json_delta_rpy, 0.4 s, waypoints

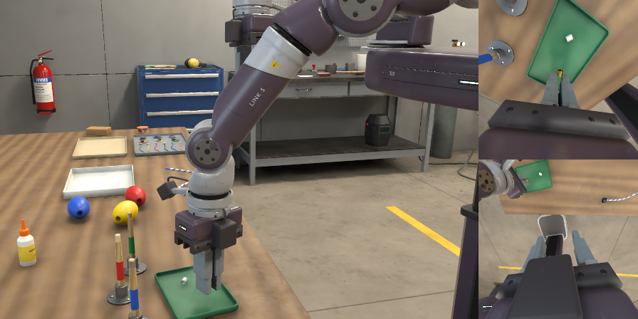R 358 -224 322, 4 8 -100, -2 -100 -8, 54. L 502 -81 41, 1 -4 -100, -95 -30 0, 9. Camera 738 537 422, -41 -87 -27, -91 42 0

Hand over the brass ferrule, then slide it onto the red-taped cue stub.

{"right": {"position": {"x": 84.0, "y": 41.9, "z": -54.5}, "rotation": {"roll": 23.7, "pitch": -13.6, "yaw": -9.0}, "grip": 0.24}, "left": {"position": {"x": -14.9, "y": 1.8, "z": 81.6}, "rotation": {"roll": -21.5, "pitch": -4.5, "yaw": -7.9}, "grip": 0.00}}
